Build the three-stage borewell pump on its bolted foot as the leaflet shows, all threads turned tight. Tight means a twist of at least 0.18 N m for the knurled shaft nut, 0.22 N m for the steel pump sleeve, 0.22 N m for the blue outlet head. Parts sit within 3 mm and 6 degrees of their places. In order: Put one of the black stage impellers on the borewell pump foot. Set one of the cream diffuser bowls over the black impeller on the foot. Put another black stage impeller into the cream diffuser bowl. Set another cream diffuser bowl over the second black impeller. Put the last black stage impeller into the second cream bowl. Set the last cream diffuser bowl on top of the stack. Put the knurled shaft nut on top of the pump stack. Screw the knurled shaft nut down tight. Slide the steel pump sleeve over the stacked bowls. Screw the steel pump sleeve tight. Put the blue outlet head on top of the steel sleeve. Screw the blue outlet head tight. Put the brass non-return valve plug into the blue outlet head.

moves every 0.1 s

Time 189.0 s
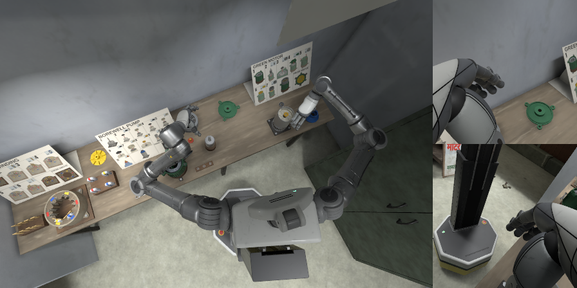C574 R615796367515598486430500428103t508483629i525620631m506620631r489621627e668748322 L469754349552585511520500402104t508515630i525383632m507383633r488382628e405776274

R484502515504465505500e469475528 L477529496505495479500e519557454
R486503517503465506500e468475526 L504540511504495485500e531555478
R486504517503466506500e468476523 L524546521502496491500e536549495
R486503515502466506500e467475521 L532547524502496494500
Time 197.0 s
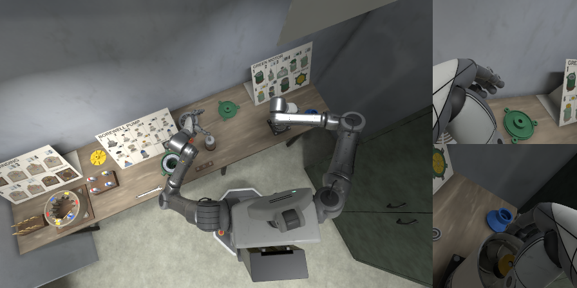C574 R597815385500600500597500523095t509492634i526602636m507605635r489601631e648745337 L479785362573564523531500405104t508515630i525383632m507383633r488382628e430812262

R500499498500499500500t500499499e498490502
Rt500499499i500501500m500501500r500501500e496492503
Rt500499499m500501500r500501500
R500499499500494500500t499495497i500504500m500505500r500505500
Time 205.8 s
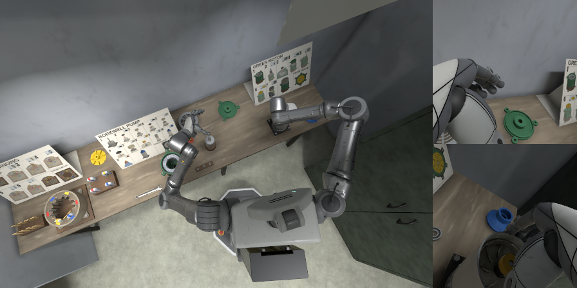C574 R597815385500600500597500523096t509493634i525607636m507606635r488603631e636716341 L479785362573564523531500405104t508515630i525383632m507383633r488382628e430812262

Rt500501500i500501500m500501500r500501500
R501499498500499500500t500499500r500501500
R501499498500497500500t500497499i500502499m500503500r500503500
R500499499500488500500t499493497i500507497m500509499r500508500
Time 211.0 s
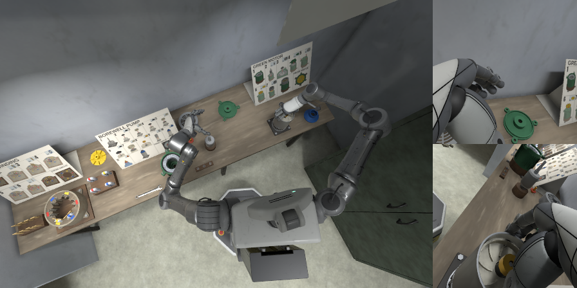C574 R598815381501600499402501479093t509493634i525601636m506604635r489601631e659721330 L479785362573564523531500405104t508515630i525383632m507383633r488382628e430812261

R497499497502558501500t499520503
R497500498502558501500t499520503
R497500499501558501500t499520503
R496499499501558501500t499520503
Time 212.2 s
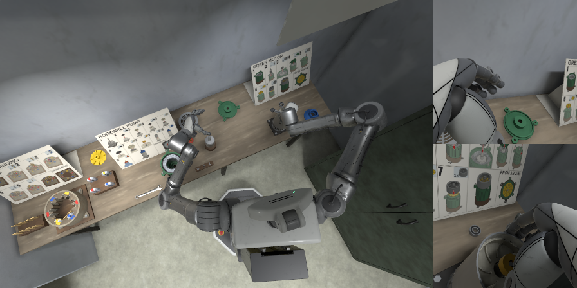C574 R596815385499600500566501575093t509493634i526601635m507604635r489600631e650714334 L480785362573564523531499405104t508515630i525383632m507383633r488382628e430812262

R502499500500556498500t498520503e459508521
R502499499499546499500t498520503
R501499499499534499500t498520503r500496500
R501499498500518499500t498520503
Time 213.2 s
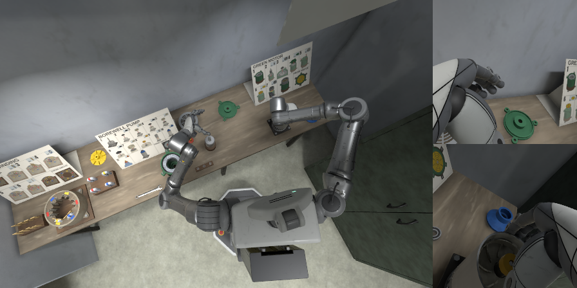C574 R597815385500600500597500522094t509493634i526602635m507605635r489601631e637717341 L479785362573564523531499405104t508515630i525383632m507383633r488382628e430812262

Rr500501500
R500499499500499500500t500499499i500501500m500501500r500501500
Rm500501500r500501500
R500500499500497499500t500497498i500502500m500503500r500503500
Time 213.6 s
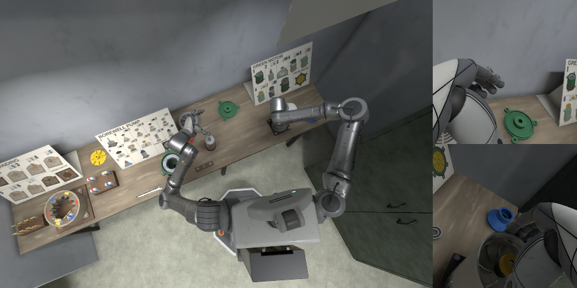C574 R597815385500600500597500523097t509492633i526604635m507607635r488602631e637717341 L479785362573564523531500405104t508515630i525383632m507383633r488382628e430812262

R499499498500487500500t499492495i499508500m500508499r500509500
R499499498500475500500t499490495i499512498m500511497r500512499e511495495
R499499497501461500500i499511497r500513497
R499499497501449500500t500497499e531493485
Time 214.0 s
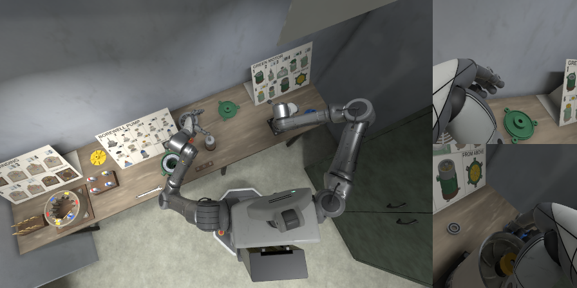C574 R596815385501600500579499562103t508482628i525616633m507617633r488616630e642715339 L479785362573564523531499405104t508515630i525383632m507383633r488382628e430812262

R499499496500443501500t500500501
R499499495500442501500t500502501r501501500e544496475
R500499494500442501500t500502502e544497472 L501499499
R501499494500442501500t500502501e541497471
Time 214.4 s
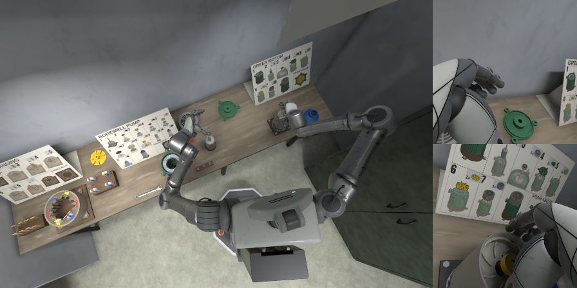C574 R595815383501600500508500600103t508483630i525618632m507618632r489619629e658713330 L480785362573564523531500405104t508515630i525383632m507383633r488382628e430812262

R502499495500442501500t500502501e533497474
R503499495500442502500e522494480
R503499496500442502500
R504499496500442502500
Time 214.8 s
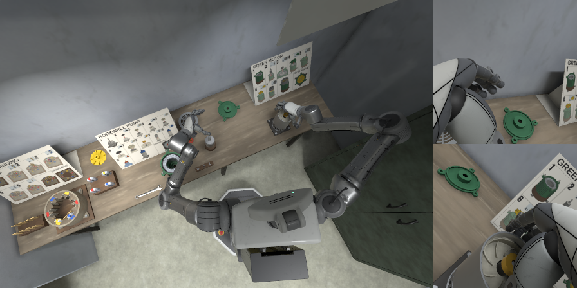C574 R596816382501600501431500573103t508485630i525618632m507618632r489618629e667710322 L480785362573564523531500405104t508515630i525383632m507383633r488382628e430812262

R504498497500442501500
R504497499500442501500e478501518
R503497499499441501500e481518520
R505499499498442500500e484535521
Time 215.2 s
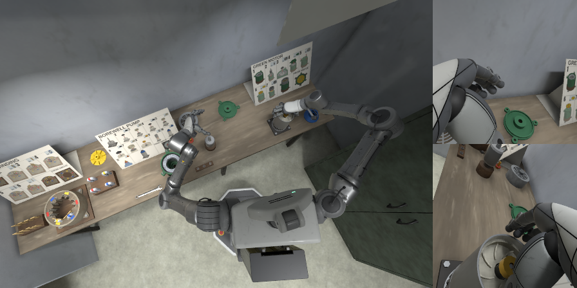C574 R597815381499600502400500497103t508485630i525618632m507618632r489618629e661710327 L479785362573564523531500405104t508515630i525383632m507383633r488382628e430812262

R507500500498442499500e477538524
R507501501499443498500e466532527
R504500501499442499500e454522529
R502499502499442499500
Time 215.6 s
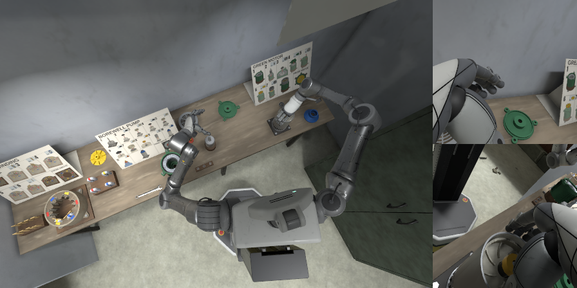C574 R600816382499600501434500425103t508485630i525618632m507618632r489618629e650722336 L480785362573564523531500405104t508515630i525383632m507383633r488382628e430812262

R500498503499442499500e449516524
R500498503500442498500
R500499503500442498500
R500498503500444498500
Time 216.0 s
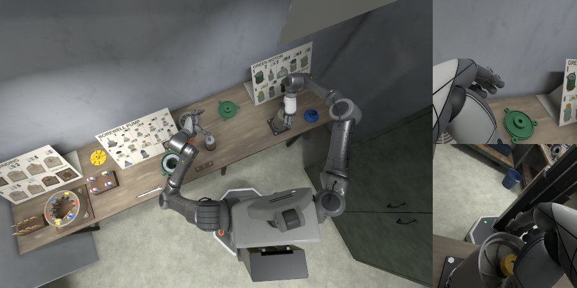C574 R600816383499600501511501401103t508485630i525618632m507618632r489618629e632724344 L480785362573564523531500405104t508515630i525383632m507383633r488382628e430812261

R499498502500454498500
R499498501500466498500
R500499500500481499500
hold
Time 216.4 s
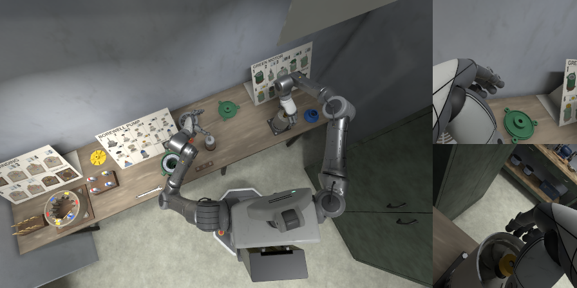C574 R599815384500600500551500414103t508485630i525618632m507618632r489618629e624721346 L479785362573564523531500405104t508515630i525383632m507383633r488382628e430812261

hold
hold
Rt500501501i500496502m500498501r500497501
Rt500504503i500493503m500495503r500494502
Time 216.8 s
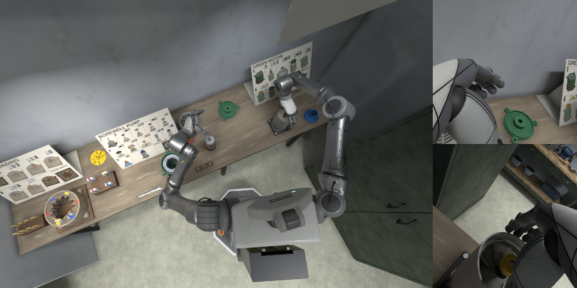C574 R599815384500600500551500414103t508485631i525616633m507617633r489617629e624721346 L479785362573564523531499405104t508515630i525383632m507383633r488382628e430812261

Ri500493503
R500499499500501500500t501505503i500495502m500495502r500495501
Rt501505502i500497501m500494501r500497501
Ri500496500m500495500r500494501
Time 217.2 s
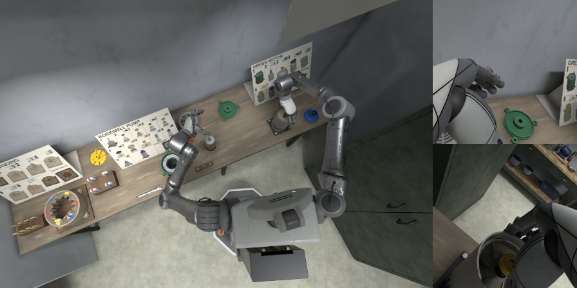C574 R599815384500600500550500413102t509491633i525610636m507610636r489611631e624721346 L479785362573564523531500405104t508515630i525383632m507383633r488382628e430812261

Rt500503501i500497500m500496500r500494500
R501499498500502500500t500501500i500497499m500496499
R502499497500512500500t500499500i500496500m500495500r499496500
R502500497500524500500i500496500m500495500r499495500
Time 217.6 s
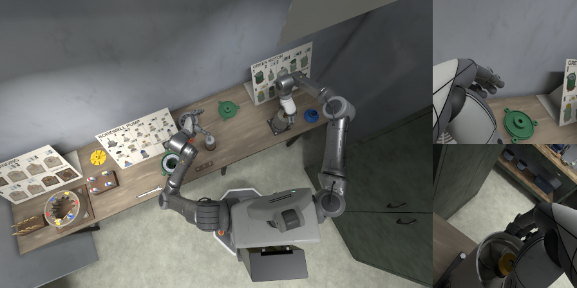C574 R599815384500600500540500408098t509491633i525604635m507606635r489604631e624722346 L479785362573564523531499405104t508515630i525383632m507383633r488382628e430812261

R503500496500538500500i500495500m500499500r500494500
R502500495500548500500t500501500i500495500r500495500
R502499496501554501500t500501500i500501500e534509491
R500499496501556501500t500510503i499497501m500496501e539503487
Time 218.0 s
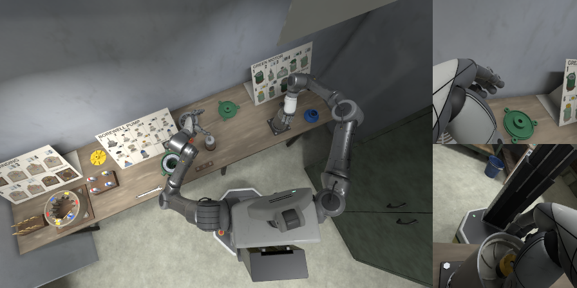C574 R600815383501600500473501404097t509491633i525603635m507605635r488601631e635726343 L480785362573564523531499405104t508515630i525383632m507383633r488382628e430812262

R499499496501556501500t500520503i499490501m500493500r500497500e542500484
R499499496501556501500t500527504i499484501m500491500r500495500e546497479
R498500496501556502500t500525503e546493475
R498500497501556502500t500526503i499483500m500489500r500494501
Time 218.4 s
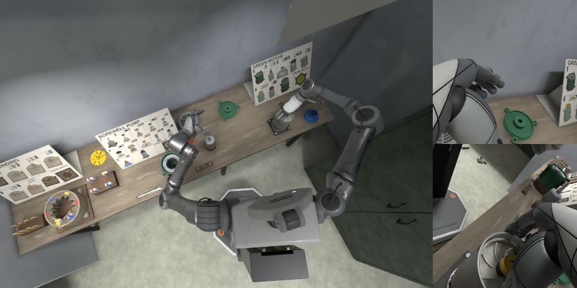C574 R598815381501600500412501453092t509494634i525601636m507604635r488601631e653723334 L480785362573564523531499405104t508515630i525383632m507383633r488382628e430812262

R497500497501556501500t500526503
R497500498501556501500t499525503
R497500499501555501500t499526503r500495500
R497500499501556501500t499526503i498484501
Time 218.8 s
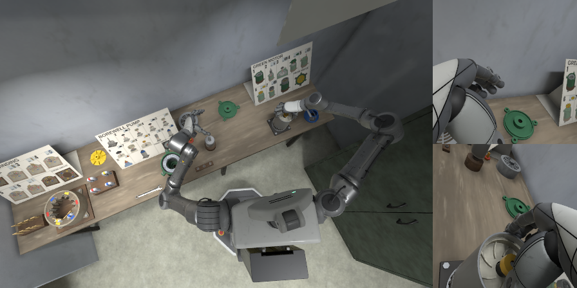C574 R597815381501600499405501530092t509494634i526601635m507604635r488600631e666717324 L480785362573564523531500405104t508515630i525383632m507383633r488382628e429812262

R497500500501556501500t499526503
R497500500501555501500t499526503
R497499501501555501500t499526503e470469513
R498499502501556500500t499526503e475486514
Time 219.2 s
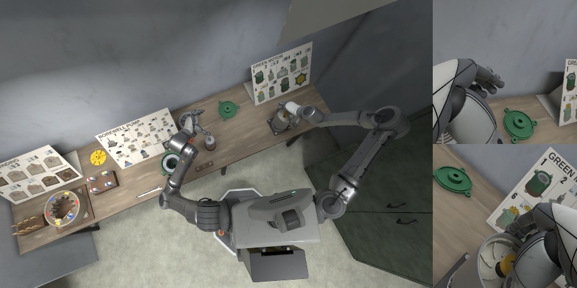C574 R596815383498600499455500589092t509493634i525600636m507603635r488600631e660703325 L480785362573564523531499405104t508515630i525383632m507383633r488382628e430812262

R499499502501556499500t499527503i499485500r501495500e485508514
R501499501501555498500t499527503e491527515
R501500501500555498500t499527503e490536518
R502500500500555498500t499527503
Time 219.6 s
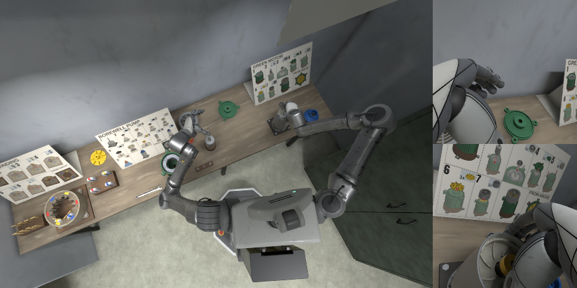C574 R596815384499600500533501594092t509494634i526600635m507604635r489600631e656711330 L479785362573564523531500405104t508515630i525383632m507383633r488382628e430812262

R502500500500555498500t499526503
R502500500500553498500t499526503
R502499499500545499500t499526503e467507517
R502499498500533499500t499526503
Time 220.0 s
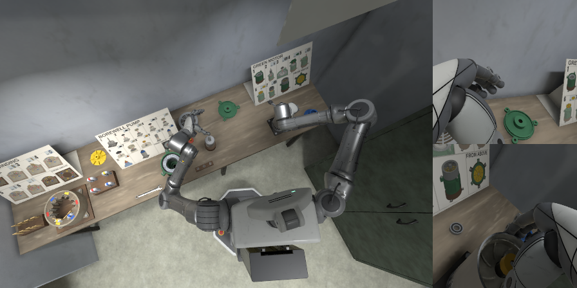C574 R597816385499600500586501551092t509494634i526601635m507604635r489600631e644716338 L479785362573564523531499405104t508515630i525383632m507383633r488382628e430812262

R501499498500518499500t499525503
Rt499525503
Rt499525503
Rt499525503
R500499497500500499500t499525503
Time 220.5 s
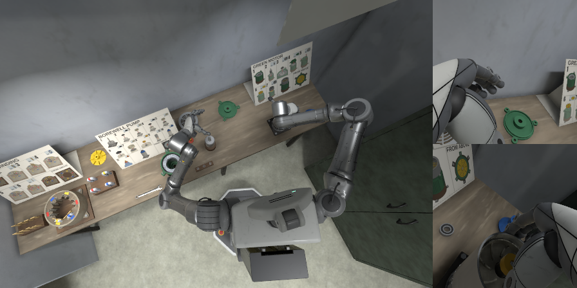C574 R597816385499600500591500542092t509494634i526601635m507604635r489600631e640717340 L480785362573564523531500405104t508515630i525383632m507383633r488382628e430812262

R500499498500506499500t499525503
R501499498500514499500t499525503i497484501
R501499498500523500500t499525503
R502499498500529500500t499525503e483506507
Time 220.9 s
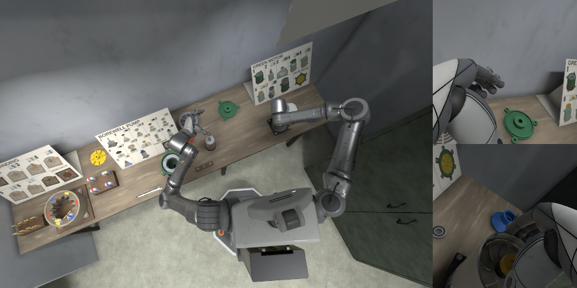C574 R597816385499600500597500525092t509494634i526601636m507604635r489600631e638718341 L479785362573564523531499405104t508515630i525383632m507383633r488382628e430812262

R501499498500526499500t499525503
R501499498500519499500t499525503r500494501
R500499498500511500500t499525503
Rt499525503
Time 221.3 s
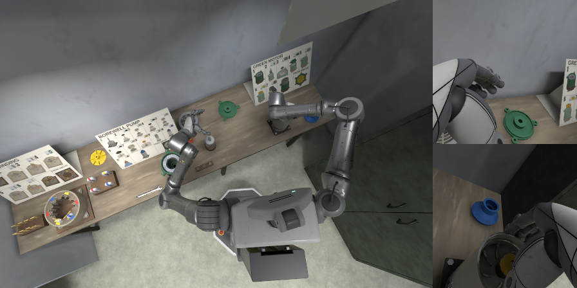C574 R598816385500600501600500496092t509494634i526601636m507604635r489600631e634719343 L479785362573564523531499405104t508515630i525383632m507383633r488382628e430812262

Rt499525503r500495500
Rt499525503
Rt499525503
Rt499525503e491494502
Rt499525503e486487502
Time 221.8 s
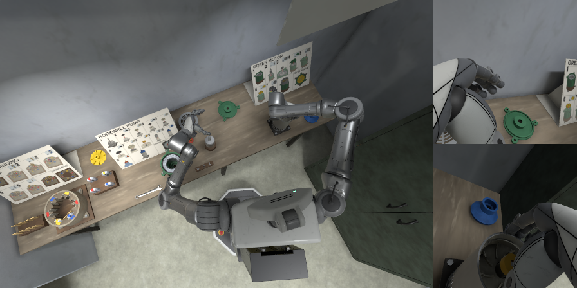C574 R598816385500600501600500496092t509494634i526601636m507604635r489600631e633718343 L480785362573564523531500405104t508515630i525383632m507383633r488382628e430812262

R499500497499501500500t499525503e478481503
R499501496499506500500t499525503e451461503
R500500497499514499500t499525503e429452500
R502499497500523499500t499525503e427466498
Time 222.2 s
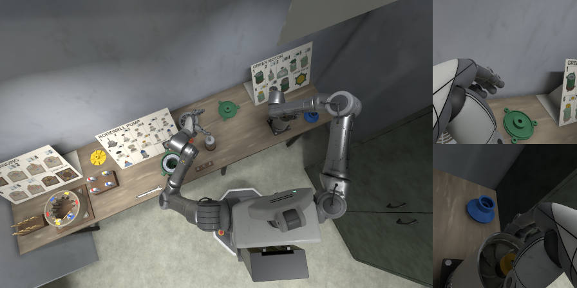C574 R598816385500600500599500487092t509494634i526601636m508604635r489601631e616703343 L480785362573564523531500405104t508515630i525383632m507383633r488382628e430812261

R502499498500530499500t499525503e441487498
R502499498500528500500t499525503e458499500
R502499498500522500500t499525503i496484500e472505501
R501500497500514500500t500524503m497489500r501494501
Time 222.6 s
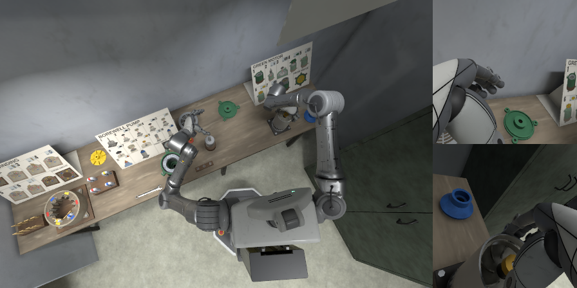C574 R599816386500600501589500454091t509494634i528598636m509604635r489602631e598699342 L479785362573564523531499405104t508515630i525383632m507383633r488382628e430812262

Rt500524503i495487500
R499499495499504500500t500525503
Rt500525503
Rt500525503r500494500
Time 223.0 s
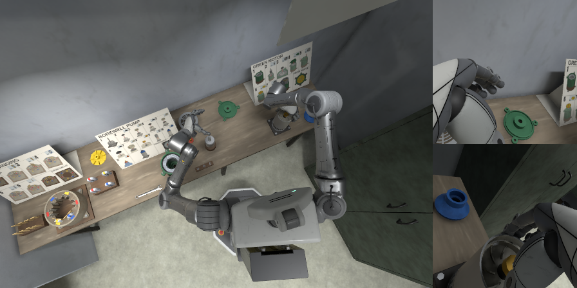C574 R599816386500600501587500451090t509494634i528598636m509604635r490602631e597699343 L479785362573564523531499405104t508515630i525383632m507383633r488382628e430812261

Rt500520503i497490500m498491500r500495500
Rt500507501i498496500m499497500r500498500
Rt500499500i500501500m500501500r500500501
Rr500501500
Rt500500499i499500500m500501500
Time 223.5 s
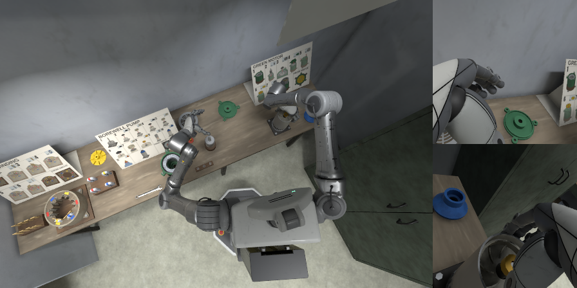C574 R599815385500600501586500450095t509491633i529600636m509605635r490603632e598699343 L479785362573564523531500405104t508515630i525383632m507383633r488382628e430812261

Rt500500499i499500500m500501500r500502500
R500500498t500498498i499501500m500502500r500503500
Rt499492495i498508500m500508499r500508500
Rt499489495i497512499m499511497r499513497
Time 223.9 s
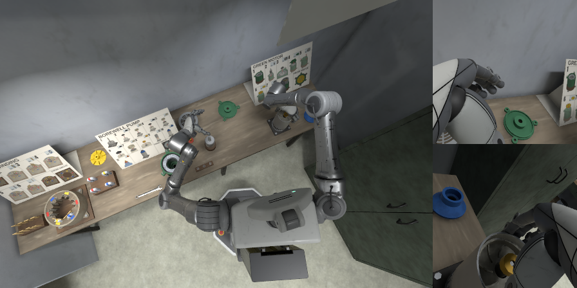C574 R599816385500600500586500449100t509489631i528604636m509608635r490606632e598700343 L479785362573564523531499405104t508515630i525383632m507383633r488382628e430812262

Rt499492496i497516496m498509497r499512497
Rt500497499i498509496
Ri499504498
R501498499t500501501
